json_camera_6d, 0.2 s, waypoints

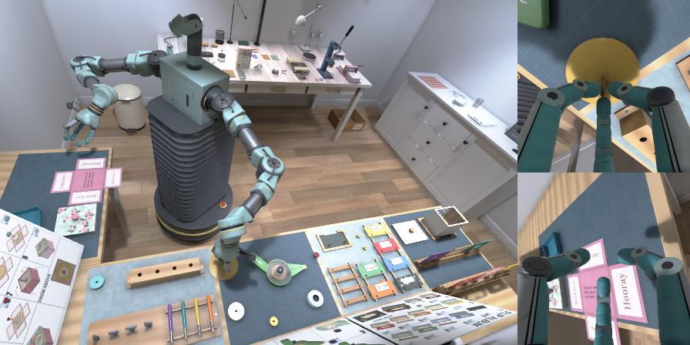R -806 -143 1133, -60 80 -1, 24 20 95, 37, tips 0 -27 147, 23 13 146, -23 13 146. L -126 324 963, -19 67 72, 12 74 -66, 11, tips 0 15 145, 11 -7 144, -11 -7 144. Base. Camera 987, 19 -66 -72
{"right": {"position": [-0.806, -0.143, 1.133], "rotation": [-0.766, -0.562, 0.312, 0.244, 0.196, 0.950], "gripper": 0.037, "thumb": [0.000, -0.027, 0.147], "index": [0.023, 0.013, 0.146], "middle": [-0.023, 0.013, 0.146]}, "left": {"position": [-0.126, 0.324, 0.963], "rotation": [0.974, 0.040, 0.221, 0.120, 0.742, -0.659], "gripper": 0.011, "thumb": [0.000, 0.015, 0.145], "index": [0.011, -0.007, 0.144], "middle": [-0.011, -0.007, 0.144]}, "base": [0.000, 0.000, 0.000]}

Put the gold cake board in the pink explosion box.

{"right": {"position": [-0.806, -0.142, 1.133], "rotation": [-0.766, -0.562, 0.313, 0.244, 0.196, 0.950], "gripper": 0.037, "thumb": [0.000, -0.027, 0.147], "index": [0.024, 0.013, 0.146], "middle": [-0.023, 0.013, 0.146]}, "left": {"position": [-0.127, 0.330, 0.969], "rotation": [0.974, 0.040, 0.221, 0.120, 0.741, -0.660], "gripper": 0.006, "thumb": [0.000, 0.012, 0.144], "index": [0.008, -0.004, 0.143], "middle": [-0.008, -0.004, 0.143]}, "base": [0.000, 0.000, 0.000]}
